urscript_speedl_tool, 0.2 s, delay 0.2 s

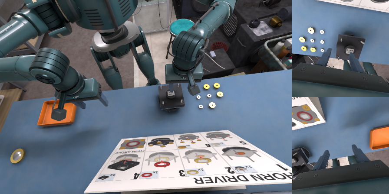R -236 423 197, -1 100 1, -100 -1 -8, 72. L 70 476 268, 1 100 0, -100 1 3, 56. Base. Camera 587, -12 89 45, 99 13 0

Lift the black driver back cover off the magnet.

speedl(in_tool([0.000, 0.000, 0.000, 0.00, 0.00, 0.00]), a=5) # right
rq_move(88) # right
speedl(in_tool([-0.002, 0.036, 0.007, -0.05, 0.00, -0.09]), a=5) # left
rq_move(125) # left
set_base([0.000, 0.000, 0.00])
